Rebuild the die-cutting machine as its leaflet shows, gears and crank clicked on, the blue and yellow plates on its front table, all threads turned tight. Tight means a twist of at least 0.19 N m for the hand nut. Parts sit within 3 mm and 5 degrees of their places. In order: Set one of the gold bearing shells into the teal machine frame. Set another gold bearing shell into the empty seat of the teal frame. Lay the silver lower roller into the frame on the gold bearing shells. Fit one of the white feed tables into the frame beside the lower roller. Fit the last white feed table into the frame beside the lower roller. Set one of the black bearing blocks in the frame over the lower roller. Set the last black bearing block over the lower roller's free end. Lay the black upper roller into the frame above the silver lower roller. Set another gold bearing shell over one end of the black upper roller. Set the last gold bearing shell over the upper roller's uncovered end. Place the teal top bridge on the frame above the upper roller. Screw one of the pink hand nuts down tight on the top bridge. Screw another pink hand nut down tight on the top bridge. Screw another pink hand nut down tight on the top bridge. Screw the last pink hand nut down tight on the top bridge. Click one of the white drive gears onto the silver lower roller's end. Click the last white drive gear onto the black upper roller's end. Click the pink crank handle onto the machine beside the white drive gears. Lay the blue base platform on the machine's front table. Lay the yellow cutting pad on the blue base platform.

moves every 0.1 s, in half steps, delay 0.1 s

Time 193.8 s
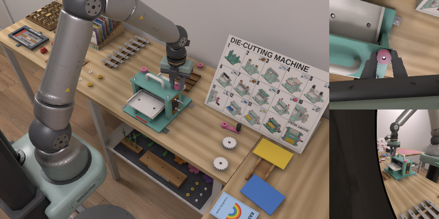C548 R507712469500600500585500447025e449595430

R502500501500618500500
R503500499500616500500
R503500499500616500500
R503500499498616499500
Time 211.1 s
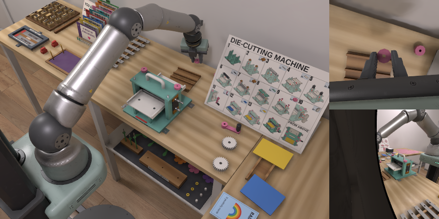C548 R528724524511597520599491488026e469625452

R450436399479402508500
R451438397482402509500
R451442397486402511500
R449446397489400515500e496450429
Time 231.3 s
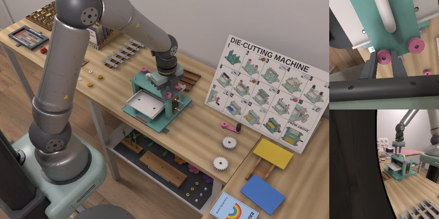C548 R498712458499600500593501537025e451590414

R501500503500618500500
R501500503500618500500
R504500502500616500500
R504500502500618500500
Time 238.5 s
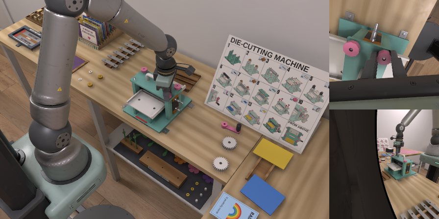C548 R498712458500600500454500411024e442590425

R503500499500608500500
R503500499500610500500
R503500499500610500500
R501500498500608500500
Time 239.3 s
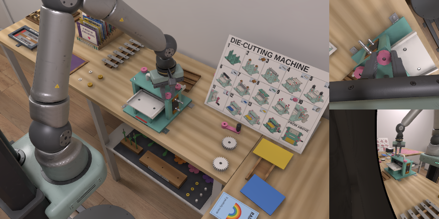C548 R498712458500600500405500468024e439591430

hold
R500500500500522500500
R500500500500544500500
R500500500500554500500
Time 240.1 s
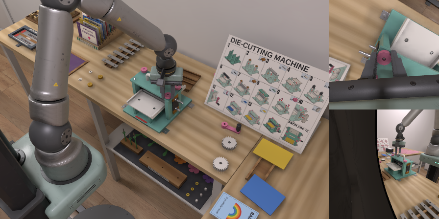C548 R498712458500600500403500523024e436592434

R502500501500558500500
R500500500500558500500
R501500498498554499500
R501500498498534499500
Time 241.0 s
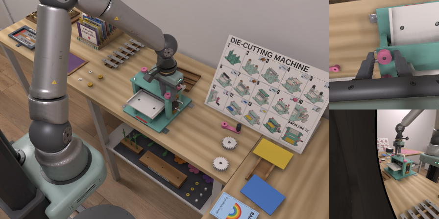C548 R498712459500600500424500564036e433594438

R498444499500498500500
R500420500501494498500
R507414508502486496505
R528448535502454492500
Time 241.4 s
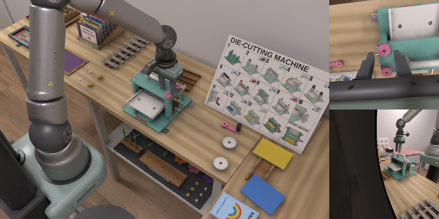C548 R498699459501600501421501562036e428588428

R550494563501420485500
R562528575500404482500
R562540575498402481500
R562546575495402478500
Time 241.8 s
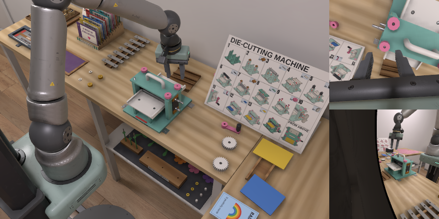C548 R509698472511599504401510506041e436593436

R562550575493404477500
R559550572490404475500
R559552572488404474500
R558554574483406474500
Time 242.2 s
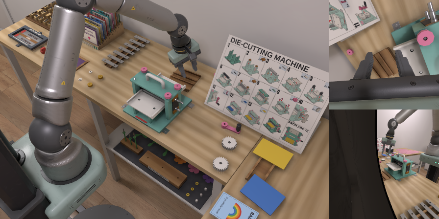C548 R522708488523597510426524437041e447602444

R561556573481406471500
R560558575479406470500
R561558573476410471500
R563562574472412469500
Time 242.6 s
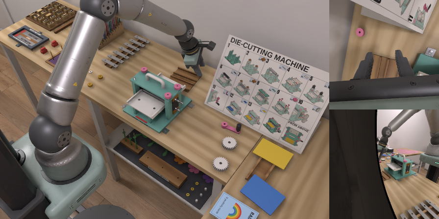C548 R535720505534593515491519402041e459616452

R560564570474420470500
R547558551483448479500
R530546530494478490500
R516526514
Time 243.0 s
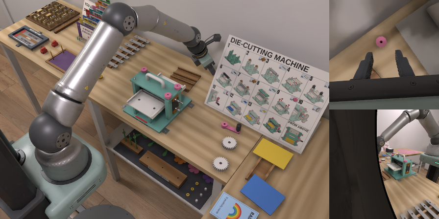C548 R547733517542589519540500408041e467631458

hold
R500500500
hold
R502504501
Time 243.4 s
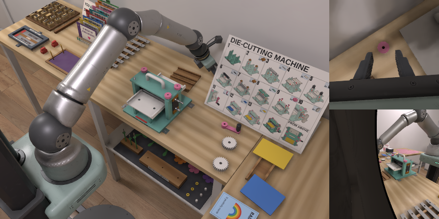C548 R548735518542589519541500409041e467632458

R509518504
R515532509
R517536510
R514530507
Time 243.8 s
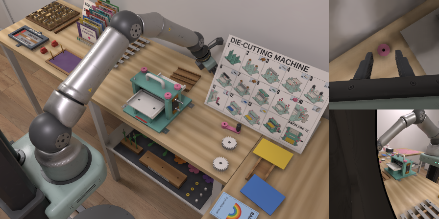C548 R551740520542589519540500409041e470638459

R510518502
hold
R500498500
R500498500501500498477
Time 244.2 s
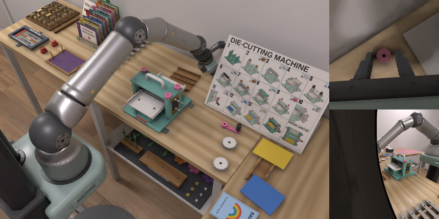C548 R552743520542589519540500409041e471640460

hold
hold
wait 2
R498500499500500500490
hold
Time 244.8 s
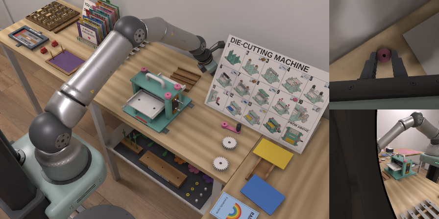C548 R552743520543588519540500409026e471640460

R500500500
hold
R500498500497500501500
R495478497491490500500
R486458496485476499500
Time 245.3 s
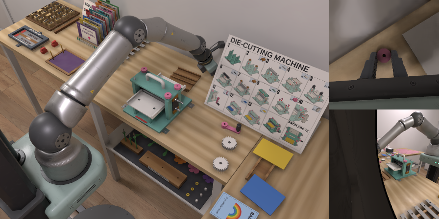C548 R552742520543589518541499409026e470639460

R463446485469450501500
R441444475454426503500
R430440471451414506500
R426442470450410507500
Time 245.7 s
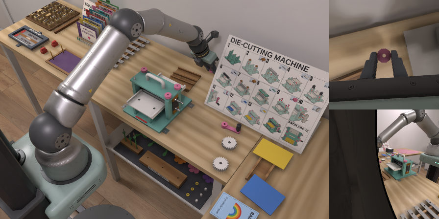C548 R542730516535593512576479439026e469626453

R424444469453410511500
R422446468457408515500
R422448468460406519500
R424450469462406520500
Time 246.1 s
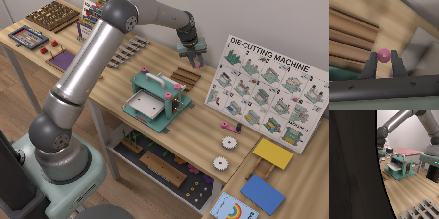C548 R526718509523597500597477511026e467615444

R424452469467406524500
R422454468469404528500
R420456467472404531500
R420456469476404533500
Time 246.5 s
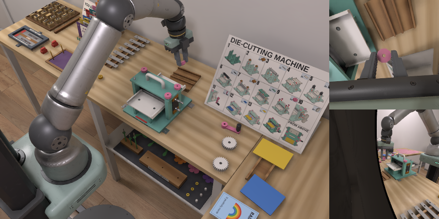C548 R509707502510599487565504576026e466609437

R420458467480406537500
R417460465483406541500
R414462466487406542500e507488470
R411468465489408546500
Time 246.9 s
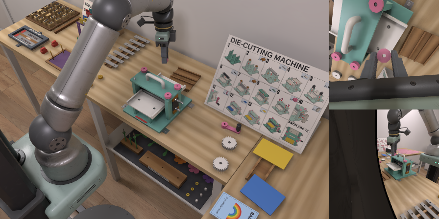C548 R491698495496597475494525597026e466605430

R409478464492410549500
R409490464496412551500
R419518466499418550500
R435544474501432545500
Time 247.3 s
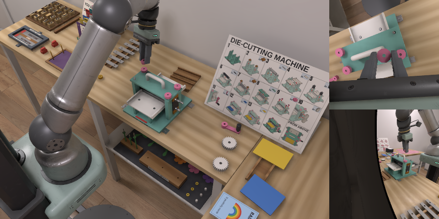C548 R471694487483592463428514568026e469605427

R460556486500460529500
R486554493
R496534498
hold
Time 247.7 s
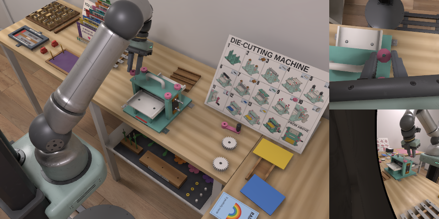C548 R464706484477588458412500547026e474611429

hold
hold
hold
R503504504
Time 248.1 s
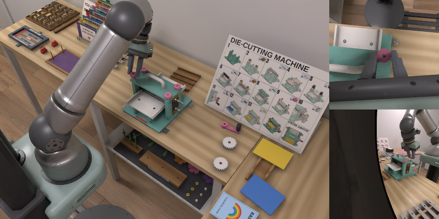C548 R464706484478588458412500547026e474611429

R504508506501500498500
R503510504
R502510501
R500510500
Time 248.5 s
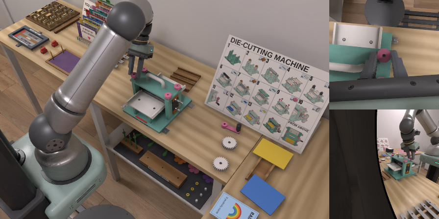C548 R465708485478588459412501547026e475612430

R500510500
R500510500
hold
R500500500
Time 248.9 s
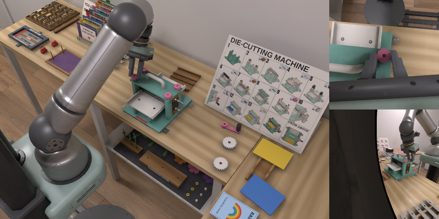C548 R465709485478588459412500547026e475613431

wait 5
R500500500500500500510
R500500500500500500508
hold
R500502500511500494500
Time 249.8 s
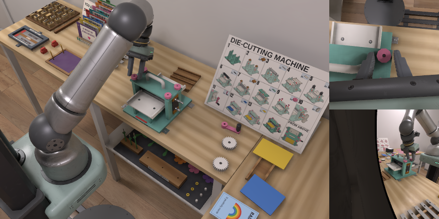C548 R465709485478588459412500547034e475613431

R500504500526500488500
R501504498535500481500
R502504501538500480500
R499502502538500480500
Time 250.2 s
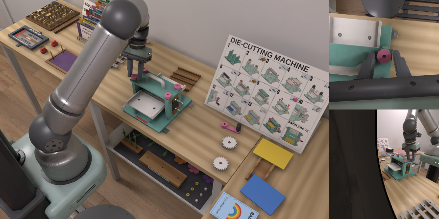C548 R465710485488597478412500547034e470603421

R499502502535500481488
R500502500526530483500
R500500500511578492500
R500500500501608498500
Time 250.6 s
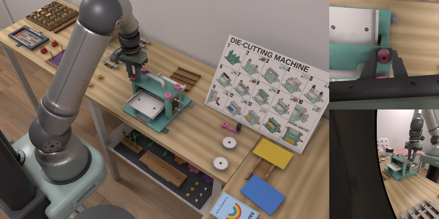C548 R465711485500600500422500562026e460594415

R500500500500616500494
R500500500500616500500
R500500500499614502500
R500500500500614500500
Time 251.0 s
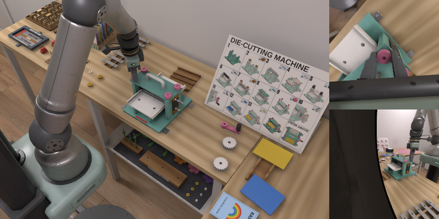C548 R465711485500600500498500600026e452591419

R500500500500614500500
R499500502500614500500
R499500502500616500500
R501500503500614500500
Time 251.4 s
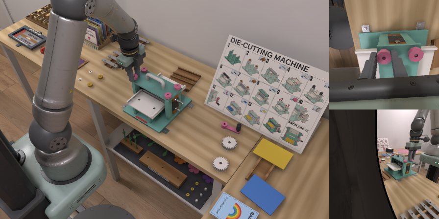C548 R465711485500600500576500565026e445590422

R501500503500614500500
R501500503500616500500
R501500503500616500500
R501500503500614500500
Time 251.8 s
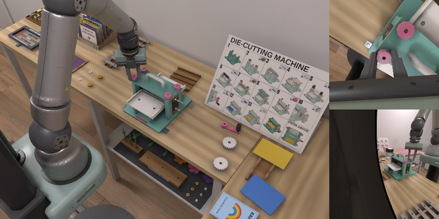C548 R464711485500600499598500482026e440589425

R502500501500614500500
R504500502500614500500
R504500502500614500500
R504500502500614500500
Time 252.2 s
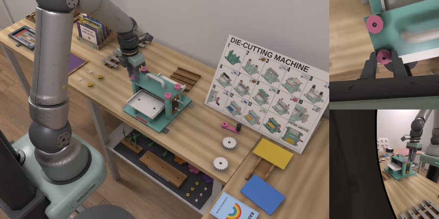C548 R464711485499600499549500413026e435589427

R504500502501616498500
R502500501501616498500
R503500499500614500500
R503498499500614500500
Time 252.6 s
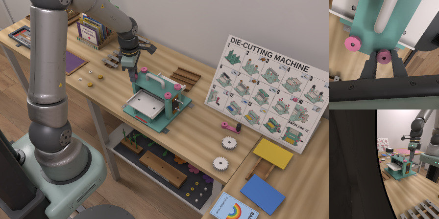C548 R464711485499600500464500407026e431589430

R503498499498616499500
R503498499498614499500
R503498499500614500500
R501498498500616500500
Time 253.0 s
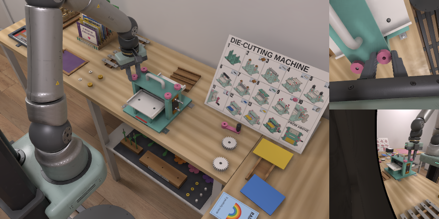C548 R464711485499600500405500469026e426589432

R501498498498614499500e482502509
R501498498498584499500
R501498498500536500500
R501498498500508500500
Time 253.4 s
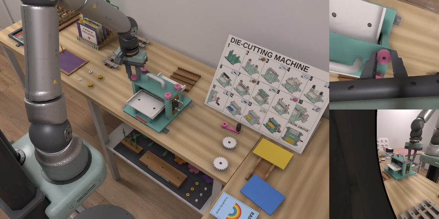C548 R465711485500600500407500538026e424590434

hold
R500498500500500500510
R500498500500468500507
R499498497500420500500
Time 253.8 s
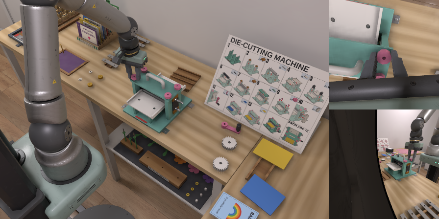C548 R465711485500600501407500536036e424590433

R499500497500392500500
R500502500500384500500
R500502500500384500500
R500500500500384500500
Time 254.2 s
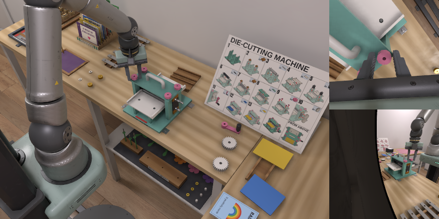C548 R465711485500600500410500457033e429589431

R500500500500384500500
R500500500500382500500
R500500500500382500500
R500500500500384500500
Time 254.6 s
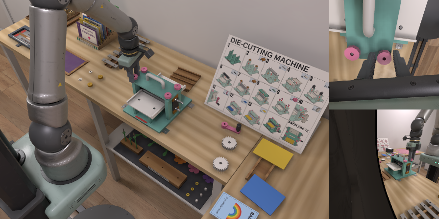C548 R465711485500600500478500403033e433589428

R500500500500384500500
R500500500500384500500
R500500500500384500500
R502500501500384500500
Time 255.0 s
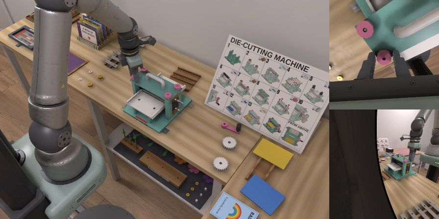C548 R465711485500600500562500422033e437589426

R503500499500384500500
R500500500500384500500
R500502500500384500500
R500502500500384500500
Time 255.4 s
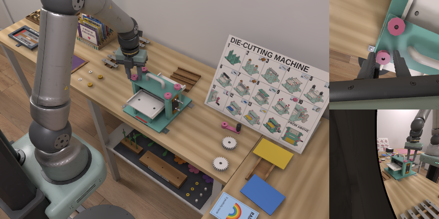C548 R465711485500600500600500500033e442589424

R500500500500384500500
R500500500500384500500
R500500500500384500500e532506484
R500500500500384500500
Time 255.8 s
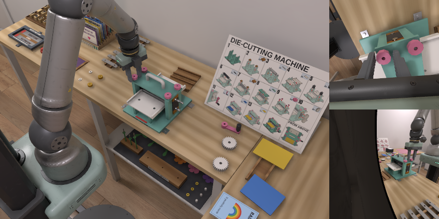C548 R465711485500600500563500578033e448591421

R500500500500384500500
R499500502500386500489
R500500500500446500500
R502500501500542500500
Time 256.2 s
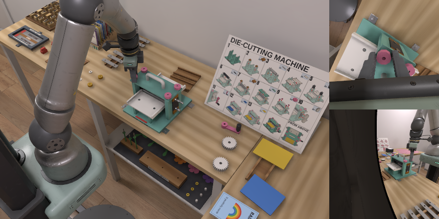C548 R465711485500600500485500599025e454592418

R502500501500600500500
R502500501501616498496
R502500501501618498500
R502500501500618500500
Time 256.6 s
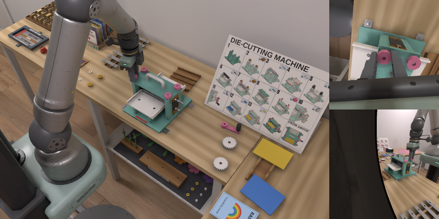C548 R465711485500600500554500584025e447590421

R502500501500618500500
R502500501501618498500
R502500501501618498500
R502500501500618500500
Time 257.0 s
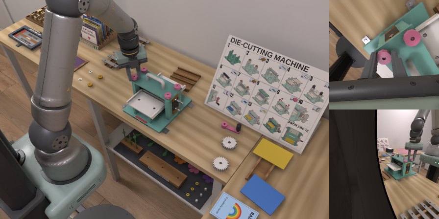C548 R465711485500600500599500511025e442589424

R502500501500618500500
R502500501500618500500
R502500501500618500500
R502500501500618500500
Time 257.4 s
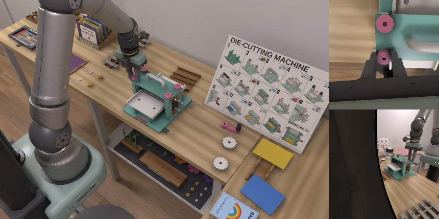C548 R464711485499600500570500429025e437589427

R502500501500618500500
R502500501498616499500
R502500501498616499500
R500500500500616500500
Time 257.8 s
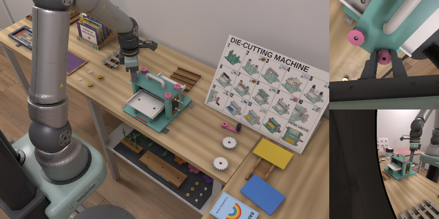C548 R464711485499600500488500401025e432589429

R500500500500616500500
R500500500498616499500
R500500500500616500500
R500500500500618500500
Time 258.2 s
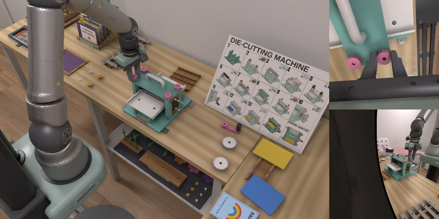C548 R464711485499600500415499447025e427589432

R502500501500618500500e482502509
R502498501500616500500
R502498501500584500500
R502498501500536500500
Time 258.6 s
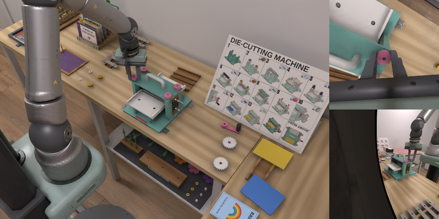C548 R465711485500600500405500531025e423590434

hold
hold
R500498500500450500510
R500498500500400500509
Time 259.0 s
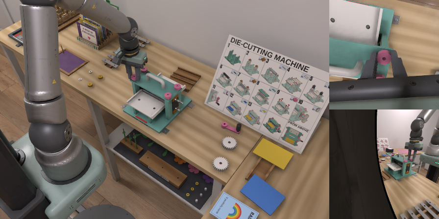C548 R465711485499600500406499534025e424590434

R500500500500384500500
R500500500500384500500
R500500500500384500500
R500500500500384500500
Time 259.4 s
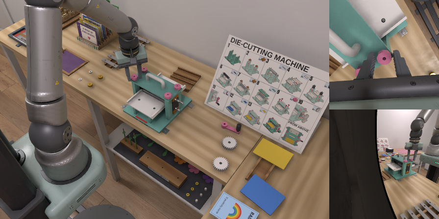C548 R465711485499600500414499449034e429589431

R500502500500384500500
R501500498500384500500
R501500498500384500500
R500500500500384500500
